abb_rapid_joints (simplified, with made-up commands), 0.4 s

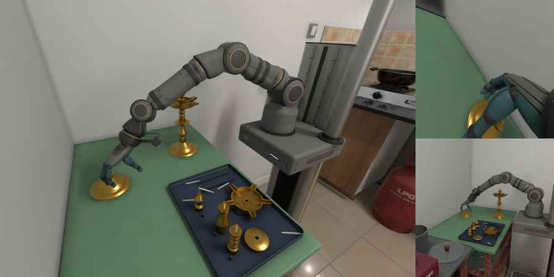R joints 9 57 3 66 28 24 -46, 671 -21 78, 0 0 -100, 96 27 0, 73, tips 12 -23 97, 18 62 105, 3 62 105. Torso joints 575. Base. Camera 664 483 467, -44 -76 -48, -88 48 4
MoveAbsJ [8.6,57.4,3.0,66.2,28.2,24.4,-45.9], v10, fine, tool0;
g_MoveTo 72.7;
Set_thumb [11.6,-23.2,97.4];
Set_index [17.7,61.9,105.4];
Set_middle [3.5,62.4,105.5];
Set_torso [575.3];
Set_base [0.0,0.0,0.0];

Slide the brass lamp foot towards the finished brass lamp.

MoveAbsJ [3.5,54.4,-4.5,67.3,27.9,24.3,-34.7], v80, fine, tool0;
g_MoveTo 72.9;
Set_thumb [11.6,-23.4,97.3];
Set_index [17.7,61.8,105.9];
Set_middle [3.4,62.4,105.5];
Set_base [0.2,-0.1,0.0];
